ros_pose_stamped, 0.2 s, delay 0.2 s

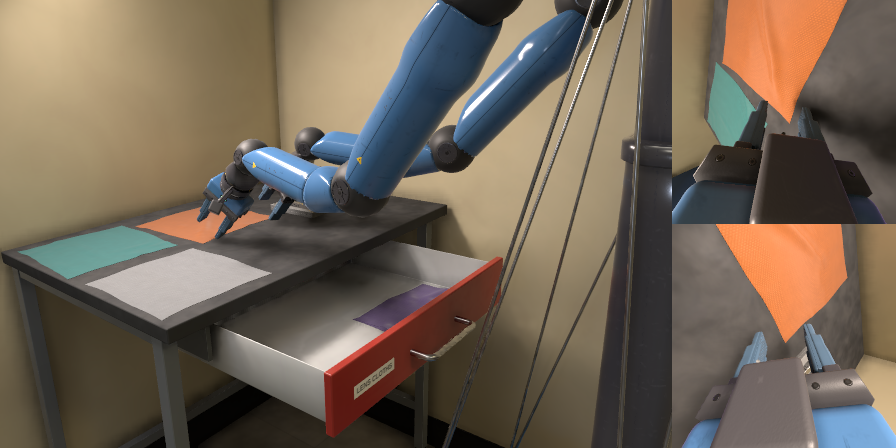R 758 -61 842, 66 -1 -75, 73 -23 64, 55. L 756 125 841, 67 1 -75, -72 -25 -65, 46. Base. Camera -248 903 1210, 61 -74 -29, -78 -63 -3
right_pose: {position: {x: 0.7575, y: -0.0607, z: 0.8415}, orientation: {x: 0.736, y: 0.578, z: 0.274, w: 0.221}}
right_gripper: {position: 0.0547}
left_pose: {position: {x: 0.7561, y: 0.1253, z: 0.8408}, orientation: {x: -0.740, y: 0.570, z: -0.279, w: 0.222}}
left_gripper: {position: 0.0457}
base: {forward: 0.0000, left: 0.0000, turn_left: 0.000}

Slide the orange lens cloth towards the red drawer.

right_pose: {position: {x: 0.7649, y: -0.0595, z: 0.8420}, orientation: {x: 0.814, y: 0.469, z: 0.296, w: 0.174}}
left_pose: {position: {x: 0.7624, y: 0.1234, z: 0.8423}, orientation: {x: -0.820, y: 0.453, z: -0.300, w: 0.180}}
left_gripper: {position: 0.0546}
base: {forward: 0.0001, left: 0.0000, turn_left: 0.000}
